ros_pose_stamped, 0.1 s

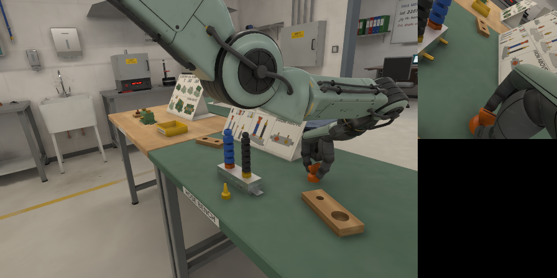R 698 -60 874, 2 7 -100, 35 93 7, 8, tips 19 36 149, 21 73 150, 8 52 90, -13 48 80. Camera 92 -330 1200, 60 73 -33, 75 -65 -8
pose: {position: {x: 0.6976, y: -0.0597, z: 0.8745}, orientation: {x: 0.179, y: 0.983, z: 0.037, w: 0.004}}
gripper: {position: 0.0081}
thumb: {thumb_x: 0.0195, thumb_y: 0.0356, thumb_z: 0.1486}
index: {index_x: 0.0209, index_y: 0.0734, index_z: 0.1504}
middle: {middle_x: 0.0079, middle_y: 0.0522, middle_z: 0.0898}
ring: {ring_x: -0.0133, ring_y: 0.0483, ring_z: 0.0799}

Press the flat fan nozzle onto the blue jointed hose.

pose: {position: {x: 0.6976, y: -0.0597, z: 0.8744}, orientation: {x: 0.178, y: 0.983, z: 0.037, w: 0.004}}
gripper: {position: 0.0022}
thumb: {thumb_x: 0.0194, thumb_y: 0.0396, thumb_z: 0.1486}
index: {index_x: 0.0219, index_y: 0.0674, index_z: 0.1504}
middle: {middle_x: 0.0078, middle_y: 0.0523, middle_z: 0.0900}
ring: {ring_x: -0.0133, ring_y: 0.0483, ring_z: 0.0800}
